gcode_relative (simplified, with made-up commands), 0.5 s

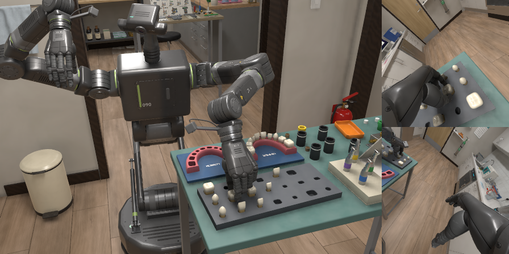R 379 -257 286, 0 0 -100, 100 0 0, 96, tips 15 -12 123, 21 106 124, 4 106 125, -13 107 122, -28 104 102. L 715 163 41, -1 0 -100, -99 -15 1, 10, tips 15 -30 125, 15 -66 125, 7 -44 74, -10 -40 65, -21 -39 59. Base. Camera 1396 -35 617, -87 12 -47, 15 99 -4

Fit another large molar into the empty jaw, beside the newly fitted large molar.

T2 G91 G1 X-5.2 Y1.2 Z40.3 A0.1 B-0.2 C-5.8 S0.0
T2 M100 (thumb) 0.0 -4.2 -1.0
T2 M100 (index) 1.1 4.6 -1.6
T2 M100 (middle) 0.1 -0.2 -3.6
T2 M100 (ring) 0.1 0.1 -3.6
T2 M100 (little) 0.3 -0.1 -3.8
